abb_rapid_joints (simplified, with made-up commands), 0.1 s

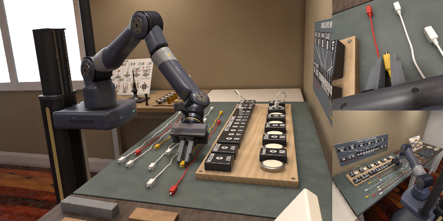R joints 22 69 69 -77 51 -54, 554 -378 838, -1 -81 -59, -100 1 0, 12. Torso joints 525. Base. Camera 815 -1194 1187, -34 91 -22, 94 33 -7
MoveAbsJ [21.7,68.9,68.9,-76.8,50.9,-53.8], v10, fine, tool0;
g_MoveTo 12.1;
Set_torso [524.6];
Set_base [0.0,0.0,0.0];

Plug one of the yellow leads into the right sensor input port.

MoveAbsJ [21.8,68.7,68.8,-76.2,50.9,-54.3], v30, fine, tool0;
g_MoveTo 0.0;
